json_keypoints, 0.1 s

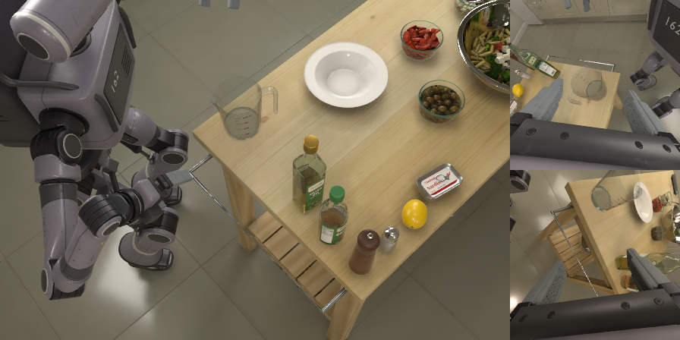R 339 -354 1095, 42 60 -68, 65 32 69, 94. L 417 74 1222, -11 -73 -67, -75 51 -43, 94. Camera 609 -853 2116, -8 48 -88, 100 6 -6
{"right": {"points": [288.1, -426.8, 1176.7, 301.4, -372.3, 1056.3, 376.0, -336.4, 1134.7]}, "left": {"points": [430.2, 162.0, 1303.2, 374.6, 103.2, 1197.9, 459.8, 45.4, 1246.8]}}

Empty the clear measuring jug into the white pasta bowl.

{"right": {"points": [288.5, -411.4, 1166.2, 306.4, -363.3, 1043.7, 368.5, -313.6, 1125.3]}, "left": {"points": [430.2, 162.0, 1303.2, 374.5, 103.3, 1197.8, 459.7, 45.5, 1246.8]}}
